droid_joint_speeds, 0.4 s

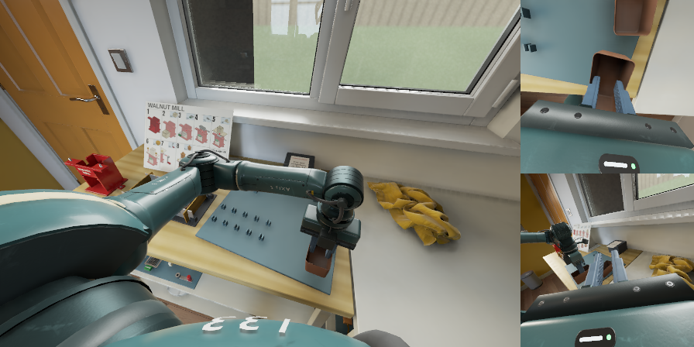R joints 57 91 -77 118 -163 -36 -121, 428 -239 1062, 49 87 0, 87 -49 0, 16. L joints 67 23 -77 108 -109 99 88, 388 42 888, 1 -1 -100, 12 -99 1, 27. Torso joints 386. Base. Head 31 39. Camera 103 44 1325, 67 40 -63, 51 -86 0

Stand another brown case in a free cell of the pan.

[0.00, 0.00, 0.00, 0.00, 0.00, 0.00, 0.00, 0.85, 0.44, 0.48, -0.07, 0.33, 0.49, -0.06, -0.02, 0.75, -0.001, 0.000, 0.000, 0.000, 0.00, 0.00]
